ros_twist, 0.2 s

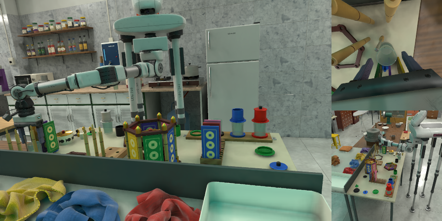R 625 -548 89, 0 0 -100, -16 -99 0, 81. Base. Camera 1582 83 416, -97 -2 -24, 0 100 -8

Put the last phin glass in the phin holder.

twist: {linear: {x: 0.000, y: 0.004, z: -0.076}, angular: {x: 0.00, y: 0.00, z: 0.00}}
gripper: {position: 0.055}
cmd_vel: {linear: {x: 0.000, y: 0.000}, angular: {z: 0.00}}
